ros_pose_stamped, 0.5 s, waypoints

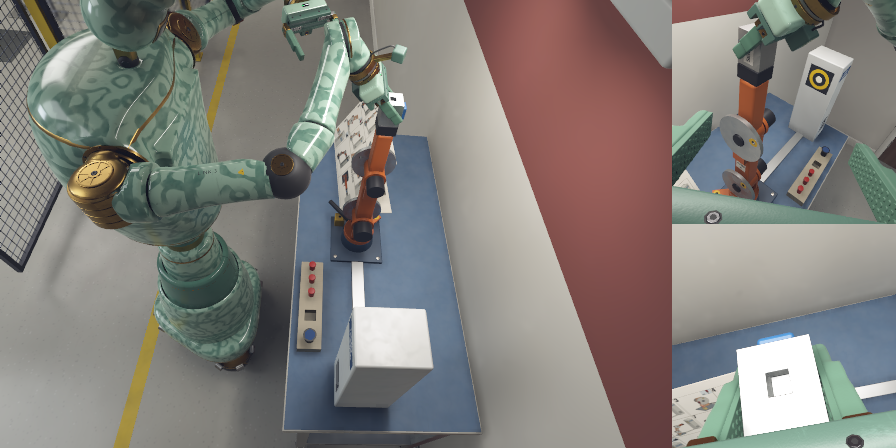R 579 43 567, 67 0 -74, 0 -100 0, 44. L 405 214 601, 47 -82 -33, -87 -49 -4, 110. Base. Camera 388 -676 1147, 8 56 -82, 100 0 9
right_pose: {position: {x: 0.5789, y: 0.0434, z: 0.5670}, orientation: {x: -0.934, y: 0.002, z: -0.357, w: 0.000}}
right_gripper: {position: 0.0439}
left_pose: {position: {x: 0.4053, y: 0.2138, z: 0.6010}, orientation: {x: 0.699, y: -0.422, z: 0.505, w: 0.279}}
left_gripper: {position: 0.1100}
base: {forward: 0.0000, left: 0.0000, turn_left: 0.000}

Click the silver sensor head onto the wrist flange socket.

right_pose: {position: {x: 0.5743, y: 0.0437, z: 0.5734}, orientation: {x: -0.934, y: 0.002, z: -0.357, w: 0.000}}
right_gripper: {position: 0.0659}
left_pose: {position: {x: 0.4051, y: 0.2138, z: 0.6009}, orientation: {x: 0.699, y: -0.422, z: 0.505, w: 0.279}}
base: {forward: 0.0002, left: 0.0001, turn_left: 0.000}
